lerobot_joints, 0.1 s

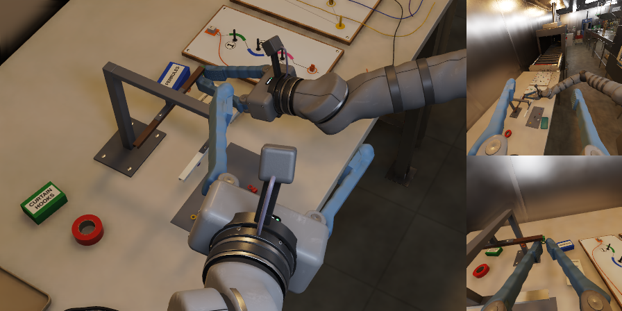R joints 79 51 -96 96 9 -38 -79, 772 -252 167, 95 19 -26, 20 -98 0, 9. L joints 93 30 -22 129 -124 102 -9, 356 20 603, 47 -85 -24, -87 -39 -31, 124. Camera 80 359 1142, 44 -42 -79, -74 -68 -5
{"right_j1.pos": 78.9, "right_j2.pos": 51.4, "right_j3.pos": -95.6, "right_j4.pos": 95.5, "right_j5.pos": 8.6, "right_j6.pos": -38.4, "right_j7.pos": -78.6, "right_grip.pos": 7, "left_j1.pos": 93.1, "left_j2.pos": 29.7, "left_j3.pos": -21.8, "left_j4.pos": 128.9, "left_j5.pos": -124.5, "left_j6.pos": 101.7, "left_j7.pos": -8.7, "left_grip.pos": 100}

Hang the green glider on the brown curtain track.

{"right_j1.pos": 78.7, "right_j2.pos": 50.4, "right_j3.pos": -95.4, "right_j4.pos": 96.2, "right_j5.pos": 9.2, "right_j6.pos": -40.4, "right_j7.pos": -78.2, "right_grip.pos": 0, "left_j1.pos": 93.1, "left_j2.pos": 29.7, "left_j3.pos": -21.8, "left_j4.pos": 128.9, "left_j5.pos": -124.5, "left_j6.pos": 101.7, "left_j7.pos": -8.7, "left_grip.pos": 100}
